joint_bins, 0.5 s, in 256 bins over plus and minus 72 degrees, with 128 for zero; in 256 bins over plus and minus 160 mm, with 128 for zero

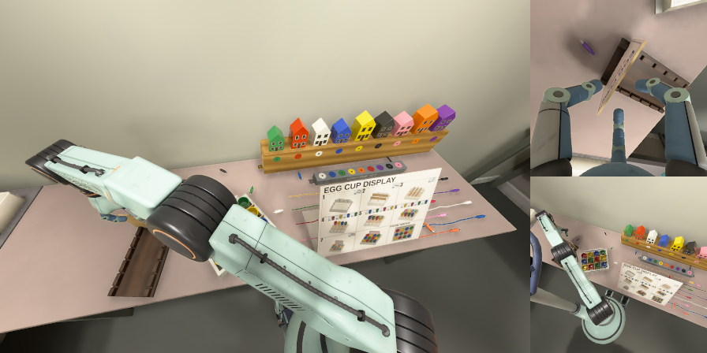R joints -57 57 38 -8 80 -111, 367 568 151, 0 -1 -100, -98 20 0, 54, tips 0 -35 146, 31 18 147, -31 18 146. Torso joints 246. Base. Camera 47 196 685, 59 -11 -80, -18 -98 0

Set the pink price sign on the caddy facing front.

129 130 133 128 121 127 78 128 132 128 122 125 128 132 126 128 128 128 128 128
